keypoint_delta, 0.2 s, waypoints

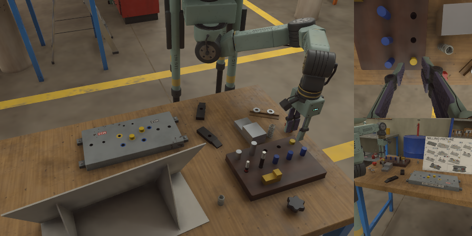R 366 646 689, 0 100 0, -31 0 95, 34. Base. Camera 731, -2 65 76, 100 2 0

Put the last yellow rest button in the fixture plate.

R500520500500500500500500500 B500500500
